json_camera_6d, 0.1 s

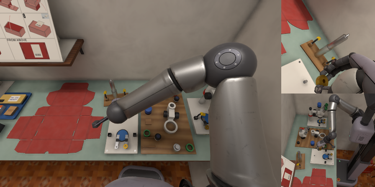R -106 88 562, 0 59 81, -25 -78 57, 16, tips 12 23 104, 20 51 105, 5 52 105, -9 36 47. Base. Camera 683, 0 -59 -81
{"arm": {"position": [-0.106, 0.088, 0.562], "rotation": [-0.969, 0.200, -0.148, -0.248, -0.783, 0.570], "gripper": 0.016, "thumb": [0.012, 0.023, 0.104], "index": [0.020, 0.051, 0.105], "middle": [0.005, 0.052, 0.105], "ring": [-0.009, 0.036, 0.047]}, "base": [0.000, 0.000, 0.000]}

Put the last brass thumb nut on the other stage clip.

{"arm": {"position": [-0.111, 0.114, 0.552], "rotation": [-0.892, 0.365, -0.268, -0.453, -0.721, 0.525], "gripper": 0.001, "thumb": [0.014, 0.035, 0.101], "index": [0.019, 0.045, 0.103], "middle": [0.005, 0.047, 0.104], "ring": [-0.009, 0.036, 0.047]}, "base": [0.000, 0.000, 0.000]}
